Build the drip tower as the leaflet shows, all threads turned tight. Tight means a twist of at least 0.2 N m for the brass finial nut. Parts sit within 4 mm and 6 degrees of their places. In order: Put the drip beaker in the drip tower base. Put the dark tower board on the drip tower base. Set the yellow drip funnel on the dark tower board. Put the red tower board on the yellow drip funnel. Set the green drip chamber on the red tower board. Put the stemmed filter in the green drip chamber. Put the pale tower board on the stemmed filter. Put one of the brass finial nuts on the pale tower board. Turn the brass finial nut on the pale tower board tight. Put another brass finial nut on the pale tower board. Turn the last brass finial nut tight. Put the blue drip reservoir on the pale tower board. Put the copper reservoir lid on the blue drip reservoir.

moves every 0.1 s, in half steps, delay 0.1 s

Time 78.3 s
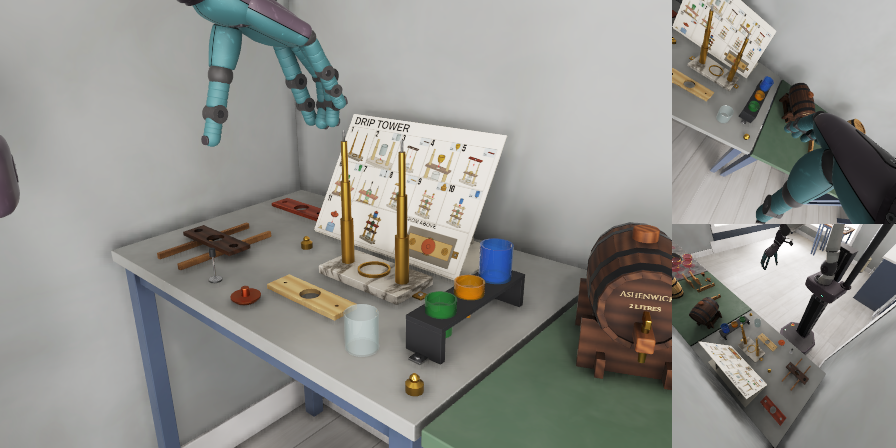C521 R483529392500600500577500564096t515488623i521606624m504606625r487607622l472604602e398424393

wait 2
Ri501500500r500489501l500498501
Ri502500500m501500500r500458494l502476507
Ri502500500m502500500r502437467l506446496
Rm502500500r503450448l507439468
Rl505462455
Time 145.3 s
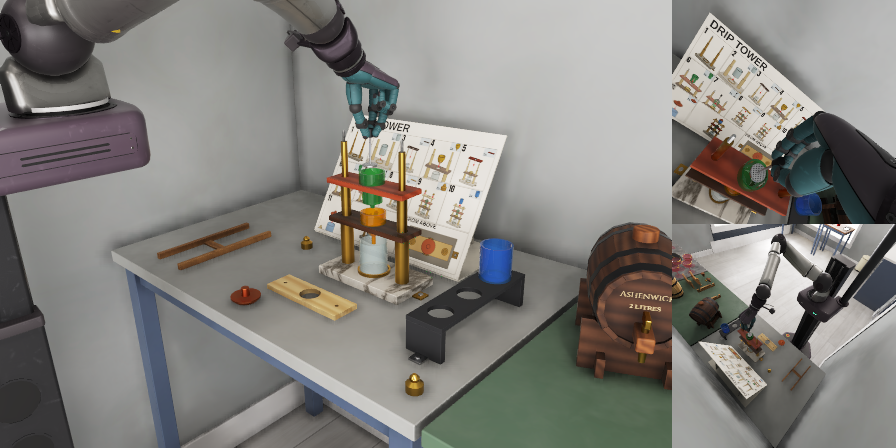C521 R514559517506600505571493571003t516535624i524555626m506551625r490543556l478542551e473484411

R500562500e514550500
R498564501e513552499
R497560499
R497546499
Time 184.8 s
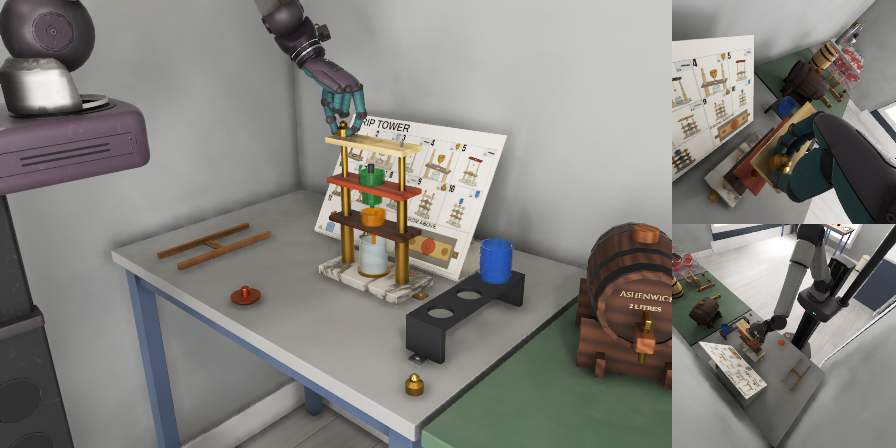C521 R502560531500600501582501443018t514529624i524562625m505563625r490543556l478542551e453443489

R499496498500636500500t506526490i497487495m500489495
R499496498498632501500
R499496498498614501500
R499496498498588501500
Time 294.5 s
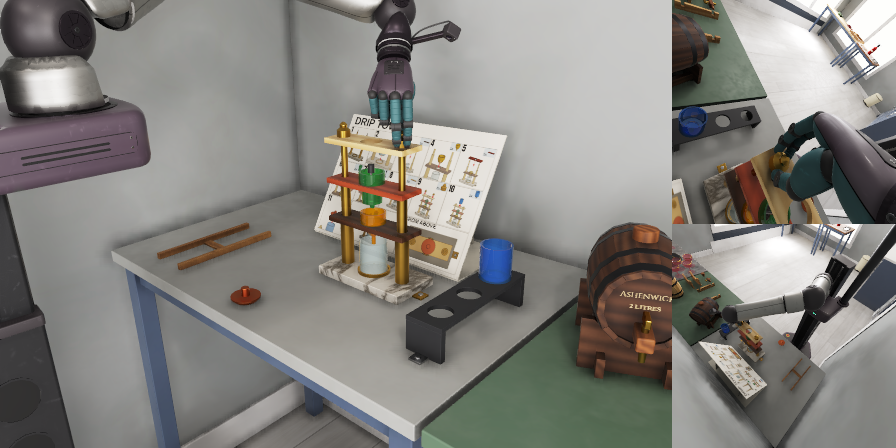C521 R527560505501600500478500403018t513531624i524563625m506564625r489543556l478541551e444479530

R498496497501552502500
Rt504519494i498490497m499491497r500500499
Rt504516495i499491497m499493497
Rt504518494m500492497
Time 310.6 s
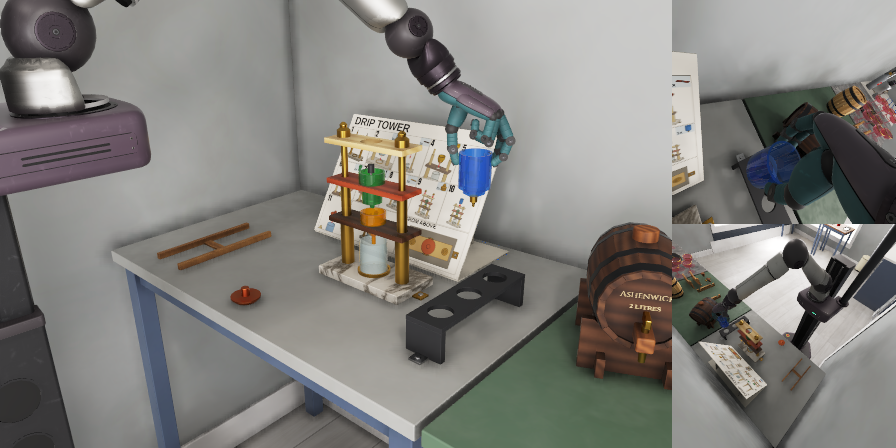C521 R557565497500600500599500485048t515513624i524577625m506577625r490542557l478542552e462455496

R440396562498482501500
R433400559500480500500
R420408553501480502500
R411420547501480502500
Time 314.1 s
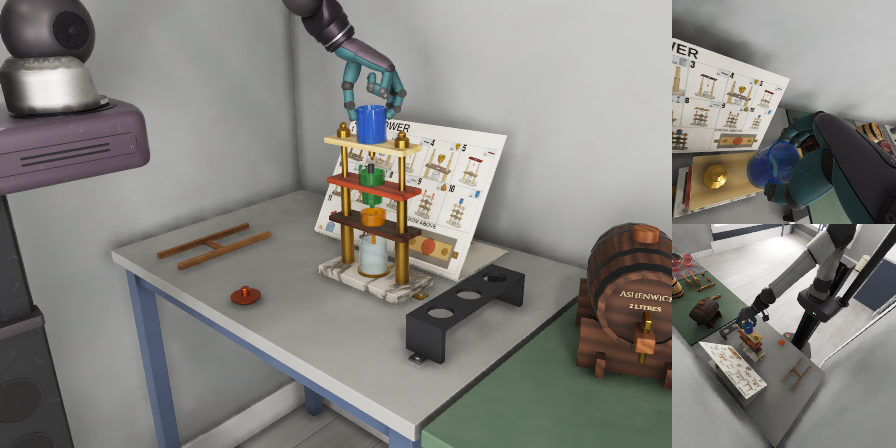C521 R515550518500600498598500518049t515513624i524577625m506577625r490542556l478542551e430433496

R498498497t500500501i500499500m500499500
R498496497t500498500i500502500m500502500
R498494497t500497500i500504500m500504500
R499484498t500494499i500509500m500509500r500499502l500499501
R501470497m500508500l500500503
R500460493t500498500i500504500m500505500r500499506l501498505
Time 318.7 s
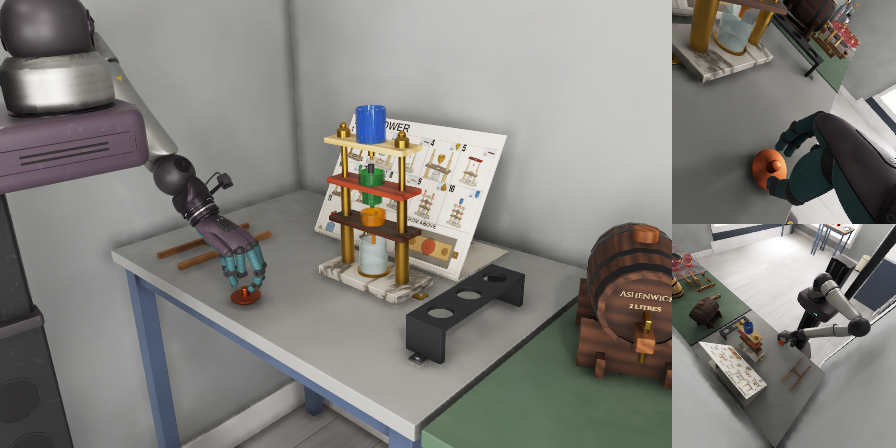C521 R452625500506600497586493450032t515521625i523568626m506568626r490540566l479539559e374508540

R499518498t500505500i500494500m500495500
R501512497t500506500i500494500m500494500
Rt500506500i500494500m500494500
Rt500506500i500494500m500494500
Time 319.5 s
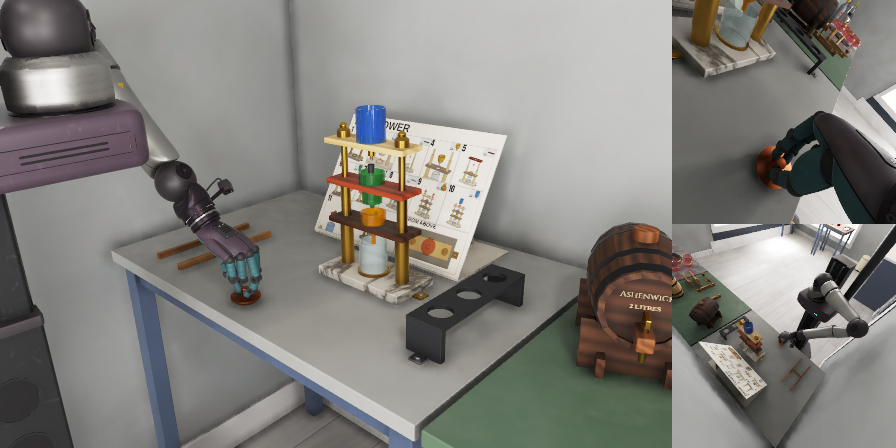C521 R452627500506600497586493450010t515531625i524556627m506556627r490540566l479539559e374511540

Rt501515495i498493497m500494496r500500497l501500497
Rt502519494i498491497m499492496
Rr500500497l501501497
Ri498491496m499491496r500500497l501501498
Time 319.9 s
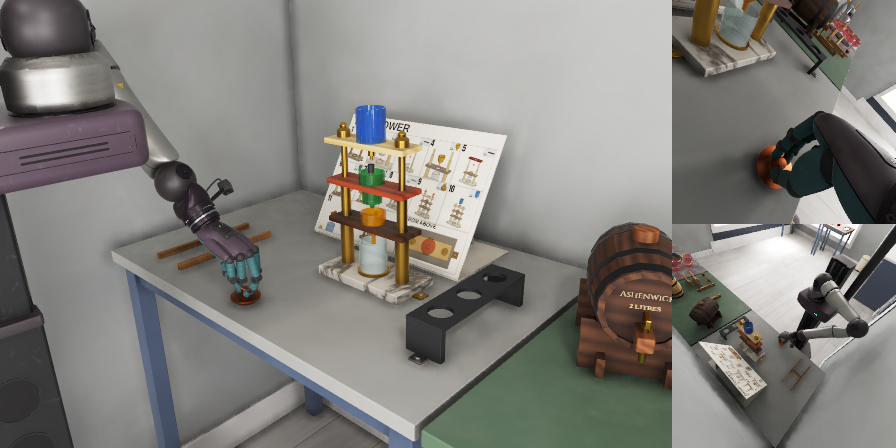C521 R452628500506600497586493450007t515533624i524555626m506556625r490540563l479539557e374511540

R501498497l500500498
R501488497t501515495i498492497m500493497r500500497l500500498
R501472497r500500497l500500498
R507448500500498500500l500501498
R514426503500496500500r500501498l500501498
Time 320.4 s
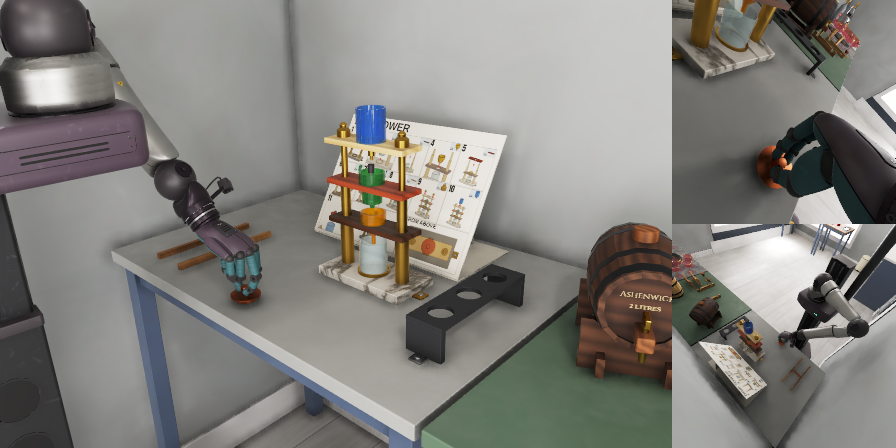C521 R452626500506600497586493450007t515533624i524555626m506556625r491540559l479540554e374510540

R526404507500490500500
R537390510500486500500
R548382512500482500500t501517494i498490496m500492496r499501499l500501499
R553382514500480500500
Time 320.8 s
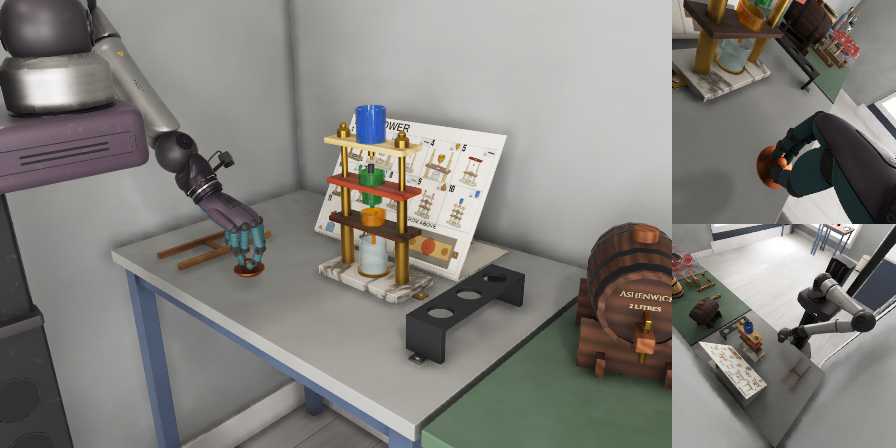C521 R456611501506600497589493454007t515533624i524555626m506556625r491541557l479541552e377495541

R556382514500480500500r499501499
R556384514502480499500r500501499
R559384515502478499500
R559384515502478499500
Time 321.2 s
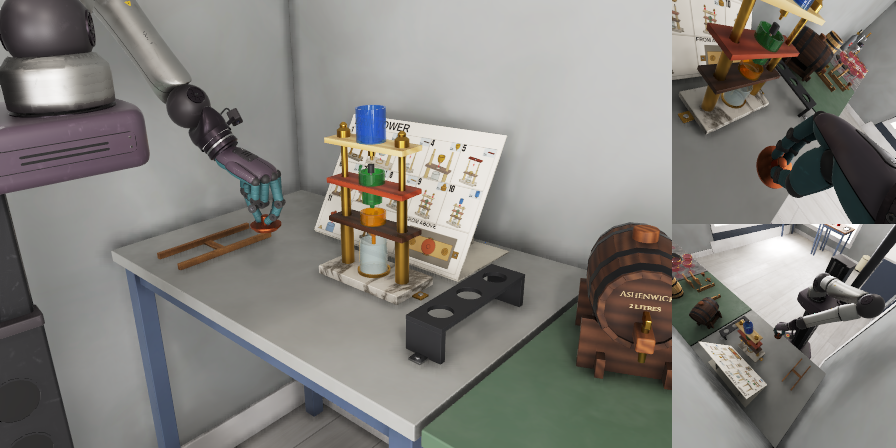C521 R466591504506600498594494465007t515533624i524555626m506556625r490542556l478542551e385473536

R562384515499476498500
R562384515499478498500
R562386515500478500500
R561384518502478499500
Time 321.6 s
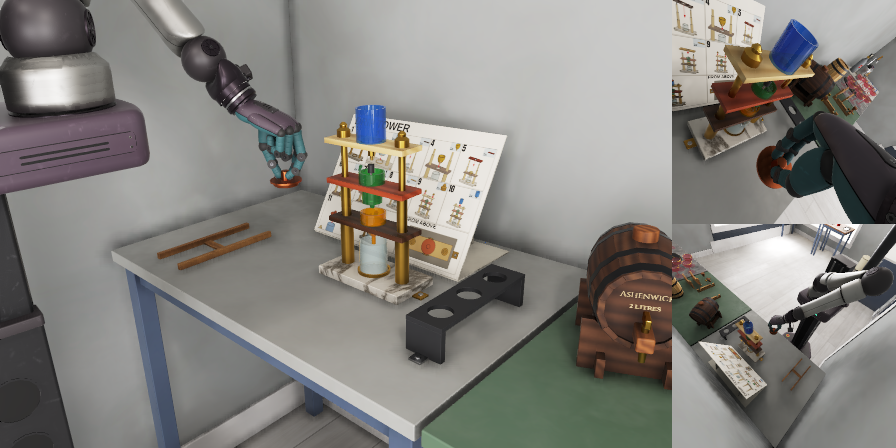C521 R476571508506600498597493478007t515533624i524555626m506556625r490542556l478542551e391453526

R563386517502476499500
R562386515502476499500
R567392517500476500500
R572402516500476500500
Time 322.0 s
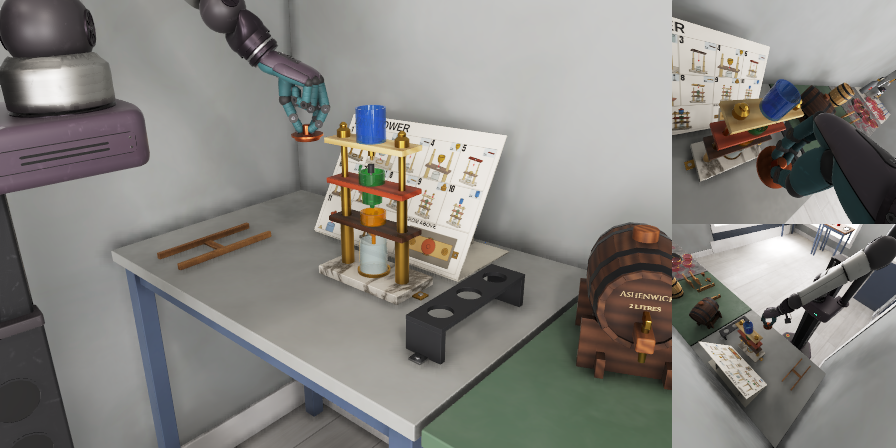C521 R487551511507600500599493492007t515533624i524555626m506556625r490542556l478542551e395437510

R577426517500476500500
R582448517502478499500
R587476518502478499500
R586494517502480499500
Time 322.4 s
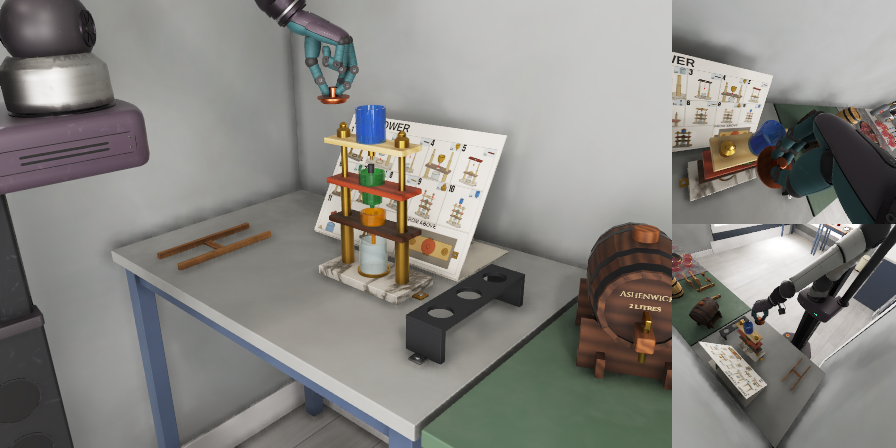C521 R500537515506600501600494506007t515533624i524555626m506556625r490542556l478542551e404429496

R574508512502484499500
R554510506502488499500
R528508503
hold
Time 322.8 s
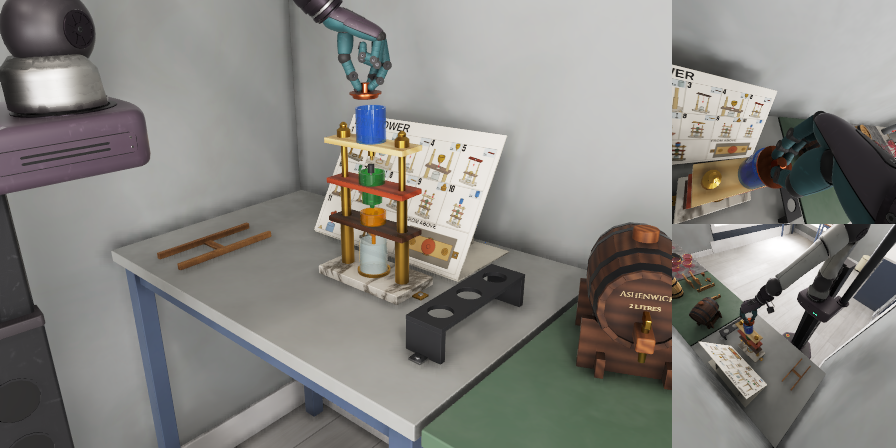C521 R513537518506600502598494517007t515533624i524555626m506556625r490542556l478542551e419429492

hold
hold
R500516496500500500500
R500528496
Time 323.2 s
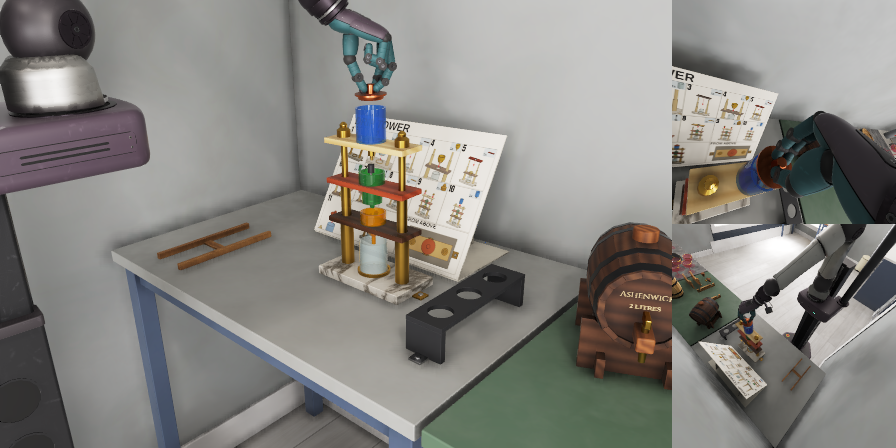C521 R514538518506600502598493518007t515533624i524555626m506556625r490542556l478542551e421429491

R500534496
R498528497
R498516497
R498506497500500500500
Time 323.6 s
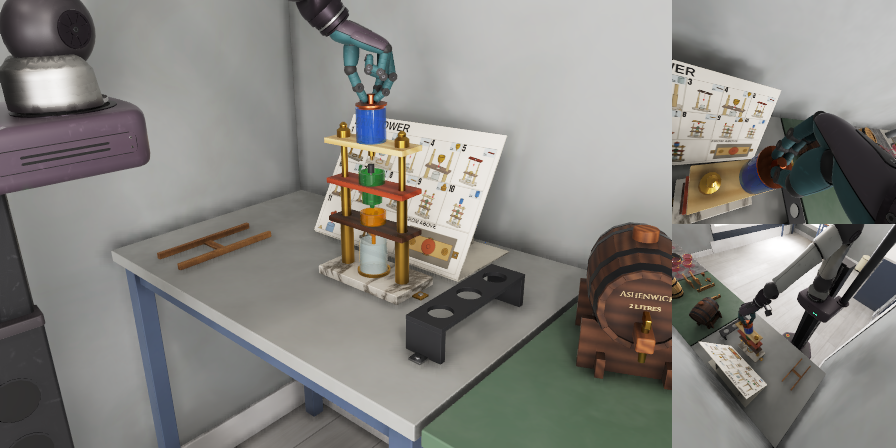C521 R515543518506600502598493518007t515533624i524555626m506556625r490542556l478542551e424430494

hold
hold
Rt501513496i498493497m499494497r500501500
R499500498t500504499i499498499m500498499
R498498497t500499500i500501500m500501500r500499500
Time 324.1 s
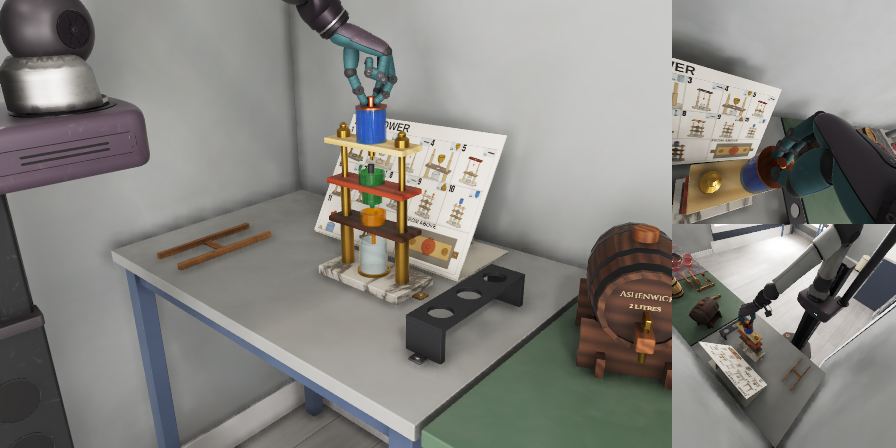C521 R515543518506600502598493518007t515533624i524555626m506556625r490542556l478542551e425431494

R498496497t500497500i500503500m500503500r500499500
R498486497t500495500i500505500m500505500
R498472497t500483499i500516499m500517499r500499504l500499504
R495460496t500485500i500519500m500518500l500499503
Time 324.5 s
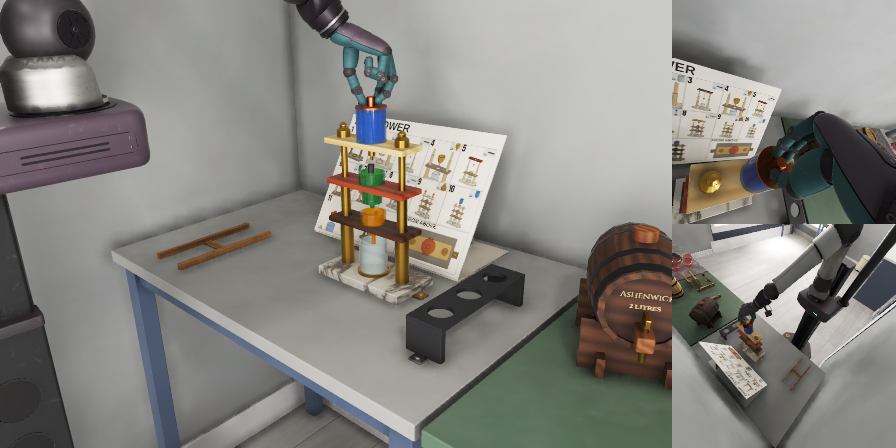C521 R514543518506600502598494518014t515530624i524558626m506559625r490542556l478542551e424430494

R491454489t500491500i500514500m500513500r500499507l501498506
R476452477l500499503
R464450461r500500504l500500503
R449448449l500500502
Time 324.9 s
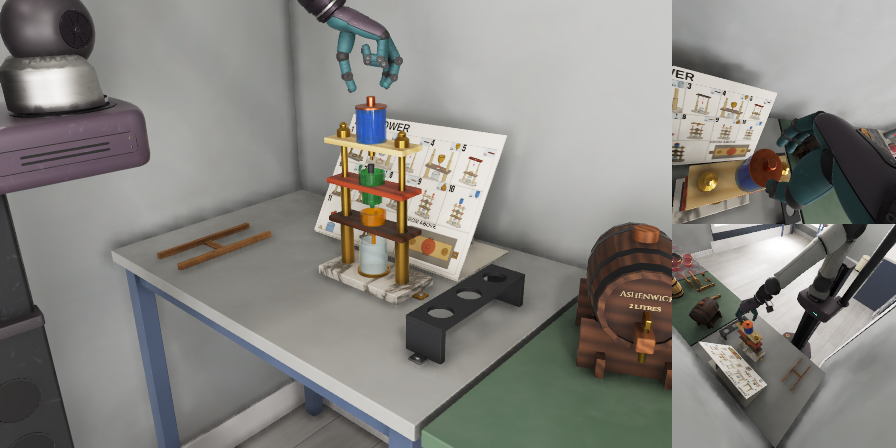C521 R513536516506600502598493518045t515517624i524576625m506576625r490540563l479539557e419427489

R446450444r500500502e437472422
R452460450
R464472461l501500501
R481486477
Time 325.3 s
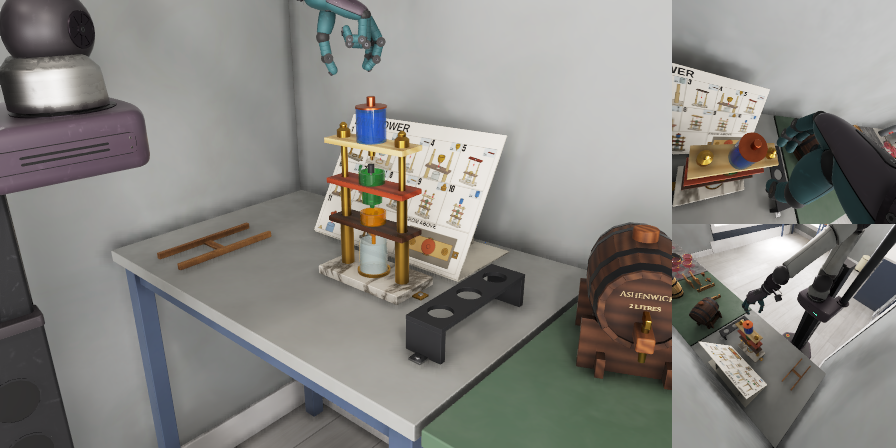C521 R505527508507600502598493518045t515517624i524576625m506577625r490540566l478539558e409423477

R491494489
hold
hold
hold
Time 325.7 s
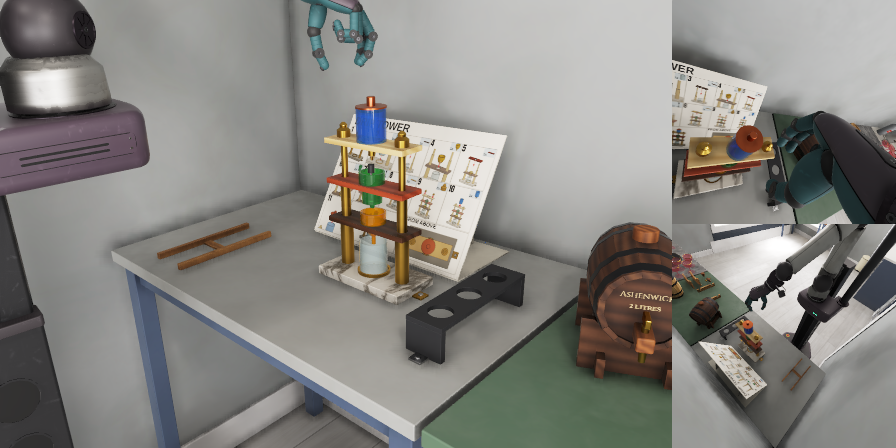C521 R502525505507600502598493518045t515517624i524576625m506577625r490540566l479539559e406422473

hold
hold
hold
hold
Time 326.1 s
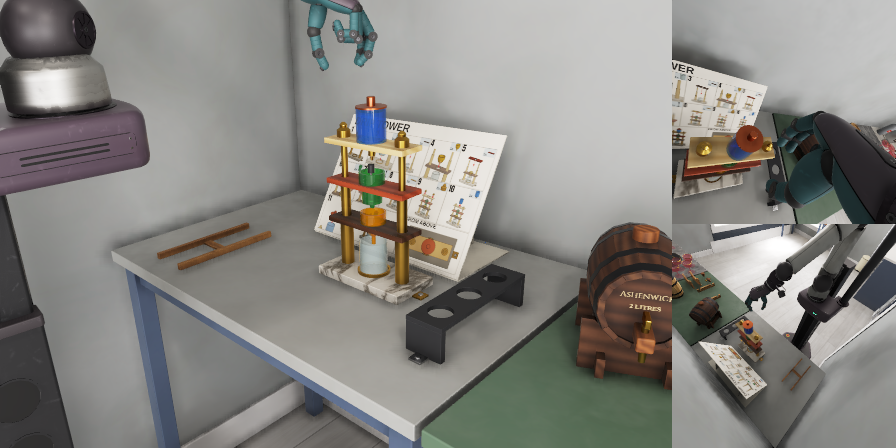C521 R502525505506600502598493518045t515517624i524576625m506577625r490540566l479539559e406422473

hold
hold
hold
hold
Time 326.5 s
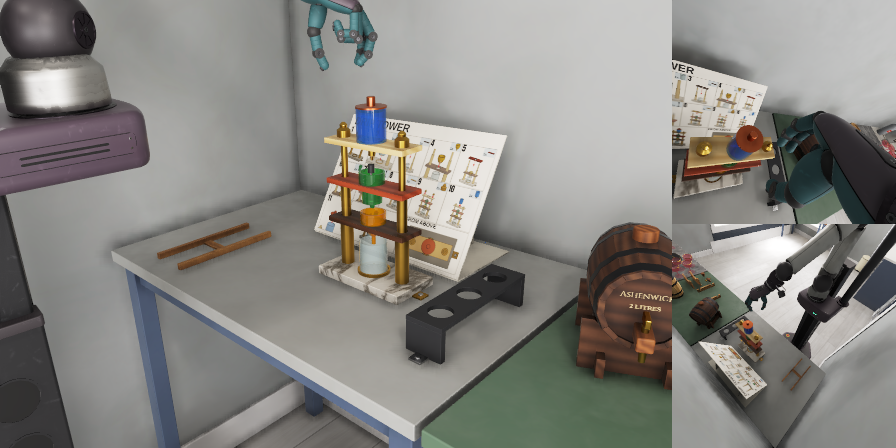C521 R502525505506600502598493518045t515517624i524576625m506577625r490540566l479539559e406422473

done
